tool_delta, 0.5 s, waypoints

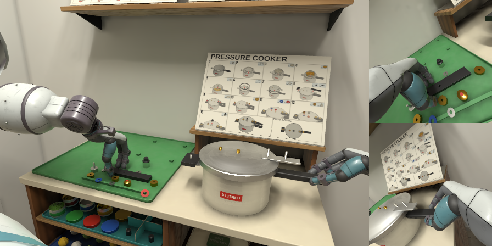R 358 345 590, -78 57 27, 33 0 94, 11, tips 22 37 153, 23 81 154, 9 55 78. L -231 426 769, -1 100 0, -33 0 -95, 38, tips 21 -29 153, 33 -87 154, 9 -87 155. Base. Camera 455, 0 32 95, 100 -1 0

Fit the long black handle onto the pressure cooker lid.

R500500501500500499489t504530489i505472489m500500501 L500500504500500499500t500500500i500500500m500500499 B500500500
